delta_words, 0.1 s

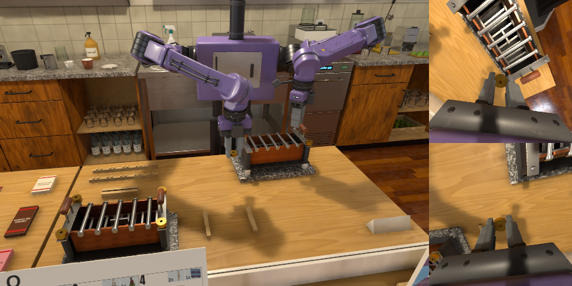R 60 463 756, 0 100 0, 99 0 17, 24. L 292 421 892, 0 100 0, 55 0 83, 24. Base. Camera 636, 0 49 87, 100 0 0

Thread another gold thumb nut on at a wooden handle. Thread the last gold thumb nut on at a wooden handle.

R right 2 up 2 near 1 ccw 2 close 24 L right 0 tipaway 0 close 10 B500500500
